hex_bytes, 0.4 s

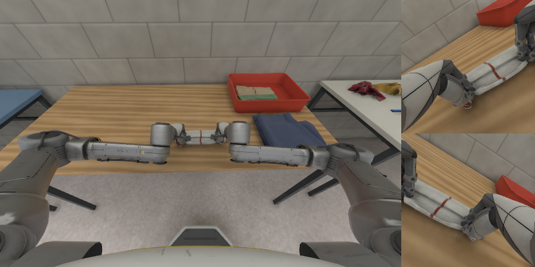R 88 548 439, -14 99 7, -3 -7 100, 0, tips 17 40 134, 25 52 135, 5 54 134, -11 52 131. L -88 548 431, 15 99 6, -2 7 -100, 0, tips 17 -41 134, 26 -54 135, 5 -55 135, -11 -52 132. Base. Head 0 49. Camera 567, 0 75 66, 100 0 0

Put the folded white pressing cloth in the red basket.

80D7F57BE7E1809811FFF8008157FE8008008008027EE8018008008008017FA7BA82180780DFEA7FE7F88008008008008008087F4800800800800800800800800
